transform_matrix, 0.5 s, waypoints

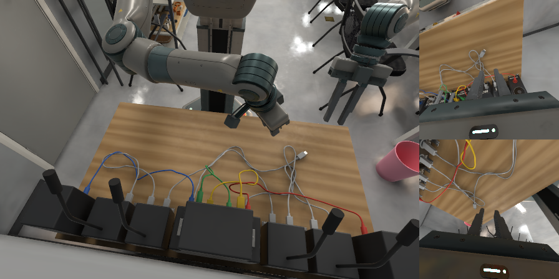R 557 213 185, -25 34 -91, -81 -58 0, 30. L 504 402 189, 45 -8 -89, 18 98 1, 30. Base. Camera 933 81 693, -52 -7 -85, -13 99 0
right matrix: 0.528 -0.813 -0.247 0.557 -0.737 -0.583 0.342 0.213 -0.421 0.002 -0.907 0.185; gripper: 0.030
left matrix: -0.872 0.183 0.455 0.504 0.166 0.983 -0.077 0.402 -0.461 0.008 -0.887 0.189; gripper: 0.030
base: 0.000 0.000 0.000

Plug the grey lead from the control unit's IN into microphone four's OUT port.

right matrix: 0.580 -0.771 -0.264 0.538 -0.698 -0.637 0.328 0.270 -0.421 -0.006 -0.907 0.192
left matrix: -0.872 0.183 0.454 0.504 0.166 0.983 -0.079 0.402 -0.461 0.007 -0.887 0.189
